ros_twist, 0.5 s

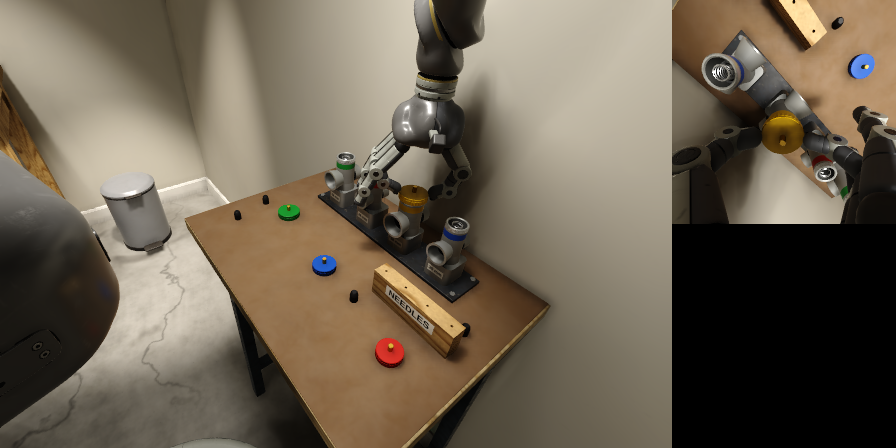R 630 -98 133, 0 1 -100, -47 88 1, 48, tips 0 -39 161, 30 95 176, 0 33 160, -30 95 176. Camera 118 -279 458, 65 45 -61, 58 -81 3

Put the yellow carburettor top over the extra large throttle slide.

twist: {linear: {x: -0.023, y: 0.015, z: 0.059}, angular: {x: 0.00, y: 0.02, z: 0.00}}
gripper: {position: 0.049}
thumb: {thumb_x: 0.000, thumb_y: 0.000, thumb_z: -0.003}
index: {index_x: 0.000, index_y: 0.011, index_z: -0.005}
middle: {middle_x: 0.000, middle_y: 0.004, middle_z: 0.003}
ring: {ring_x: 0.000, ring_y: 0.012, ring_z: -0.006}
